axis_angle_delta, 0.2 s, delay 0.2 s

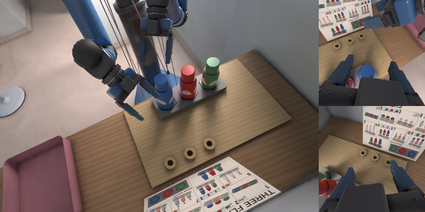R 567 -151 360, 60 37 -71, 53 -85 0, 80. L 427 -58 384, 55 -43 -71, -62 -79 0, 80. Base. Camera 824 -145 829, -45 5 -89, 40 90 -15

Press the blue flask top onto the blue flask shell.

done
